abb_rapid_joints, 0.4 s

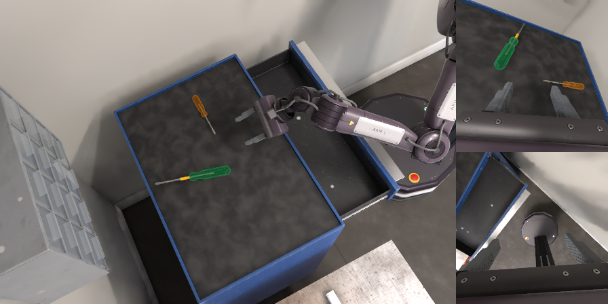R joints 152 -13 -121 66 -84 72 154, 439 74 1329, 0 0 -100, 0 -100 0, 110. L joints 2 46 18 101 -43 -52 -85, 583 526 1058, 72 34 -60, 61 -73 31, 64. Torso joints 802. Camera 357 1026 2159, 21 -35 -91, -94 -31 -10
T_ROB_R: MoveAbsJ [151.8,-13.4,-121.3,65.6,-84.2,72.5,154.0], vmax, fine, tool0;
T_ROB_R: g_MoveTo 110.0;
T_ROB_L: MoveAbsJ [2.0,46.2,18.4,101.4,-43.2,-51.7,-85.1], vmax, fine, tool0;
T_ROB_L: g_MoveTo 63.9;
Set_torso [801.7];

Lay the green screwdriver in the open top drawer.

T_ROB_R: MoveAbsJ [151.9,-13.4,-121.4,65.7,-84.2,72.6,153.9], vmax, fine, tool0;
T_ROB_L: MoveAbsJ [17.5,52.4,10.1,82.2,-51.7,-46.9,-94.7], vmax, fine, tool0;
